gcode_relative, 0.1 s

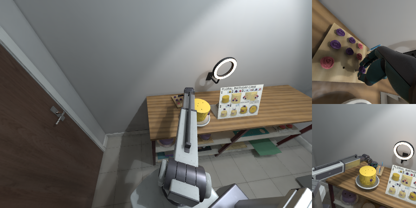R 579 -541 905, -15 -20 -97, 80 -59 0, 20, tips 15 29 121, 24 62 122, 6 65 123, -8 29 69, -16 30 60. Base. Camera 25 131 1655, 62 -33 -71, -47 -88 0

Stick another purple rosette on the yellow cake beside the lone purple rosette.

G91 G1 X-4.8 Y-2.8 Z13.3 A2.8 B-0.9 C-1.2 S5.4
M100 (ring) 0.1 -0.1 -1.5
M100 (little) -1.0 0.8 -1.1
